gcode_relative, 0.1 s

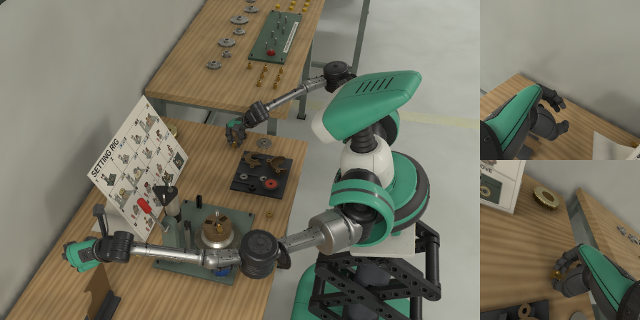R 557 -295 20, 0 1 -100, 87 -49 0, 14, tips 15 32 124, 24 61 126, 6 61 125, -10 40 66, -21 39 59. L 793 430 201, 41 -65 -64, -77 -62 14, 24, tips 15 -28 124, 24 -66 125, 6 -67 125, -10 -40 66, -22 -39 60. Base. Camera 158 1183 1321, 18 -72 -67, -97 -26 1

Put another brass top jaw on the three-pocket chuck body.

T1 G91 G1 X0.0 Y0.0 Z0.0 A0.0 B0.0 C0.0 S0.0
T1 M100 (thumb) 0.5 5.2 -2.2
T1 M100 (index) -0.4 -3.7 -0.8
T1 M100 (middle) 0.0 -1.9 -0.8
T1 M100 (ring) 0.1 0.6 -1.8
T1 M100 (little) -0.5 -0.2 -1.2
T2 G91 G1 X0.0 Y0.0 Z0.0 A0.0 B0.0 C0.0 S23.3
